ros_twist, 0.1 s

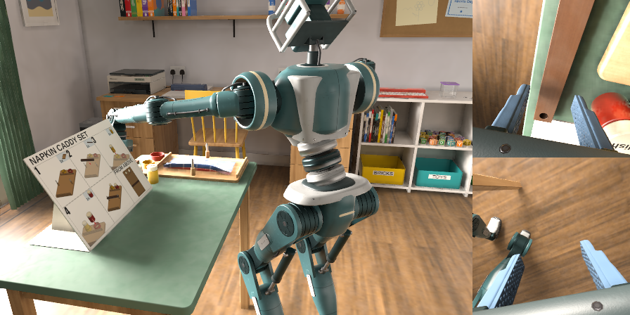R 403 -201 152, 0 0 -100, 63 -78 0, 70. L 509 564 37, -18 15 -97, -65 -76 0, 52. Base. Camera -971 804 611, 83 -43 -35, -47 -88 -1

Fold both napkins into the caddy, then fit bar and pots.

right_twist: {linear: {x: 0.000, y: 0.000, z: 0.000}, angular: {x: 0.00, y: 0.00, z: 0.00}}
right_gripper: {position: 0.070}
left_twist: {linear: {x: -0.005, y: 0.010, z: -0.024}, angular: {x: 0.00, y: 0.00, z: 0.00}}
left_gripper: {position: 0.052}
cmd_vel: {linear: {x: 0.000, y: 0.000}, angular: {z: 0.00}}
